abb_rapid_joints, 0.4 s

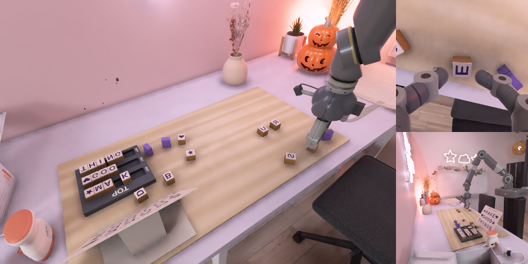R joints 33 38 -13 118 9 28 16, 395 -337 60, 0 -4 -100, 14 -99 4, 34, tips 0 -30 176, 30 125 157, 0 27 178, -30 125 157. Torso joints 764. Base. Camera 244 214 510, 61 -44 -66, -62 -78 -5
MoveAbsJ [32.8,37.7,-13.4,118.0,9.4,28.1,16.2], vmax, fine, tool0;
g_MoveTo 33.9;
Set_thumb [0.0,-29.8,175.8];
Set_index [30.3,124.8,156.7];
Set_middle [0.0,27.4,178.5];
Set_ring [-30.3,124.6,157.0];
Set_torso [764.5];
Set_base [0.0,0.0,0.0];

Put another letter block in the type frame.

MoveAbsJ [33.3,40.1,-12.5,117.6,11.0,25.5,16.6], vmax, fine, tool0;
g_MoveTo 33.5;
Set_thumb [0.0,-29.6,176.3];
Set_index [30.3,124.3,157.0];
Set_middle [0.0,26.9,178.4];
Set_ring [-30.3,124.6,157.3];
Set_base [0.1,0.0,0.0];
